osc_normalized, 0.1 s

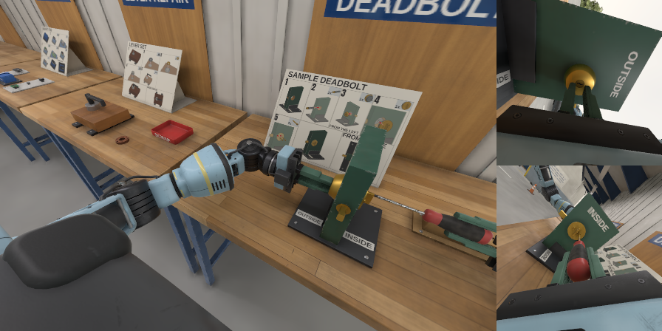R 577 -189 139, -1 100 2, 51 -1 86, 29. L 557 63 141, -2 -100 0, 0 0 100, 15. Base. Camera 173 44 490, 65 39 -65, 52 -86 0

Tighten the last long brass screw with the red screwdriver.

[0.002, 0.009, -0.007, 0.000, 0.000, 0.000, 1.00, 0.000, 0.000, 0.000, 0.000, 0.000, 0.000, 0.72, 0.000, 0.000, 0.000]
